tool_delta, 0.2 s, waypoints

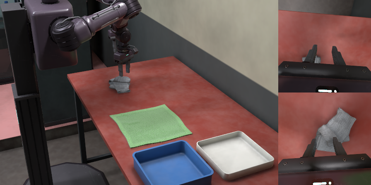R -92 818 1834, 0 100 0, -63 0 -78, 45. L -127 756 2017, 0 100 0, 93 0 37, 41. Base. Camera 1693, -1 46 89, 100 2 0

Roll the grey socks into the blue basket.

R498491506499500449499 L500500500500500501500 B501500500
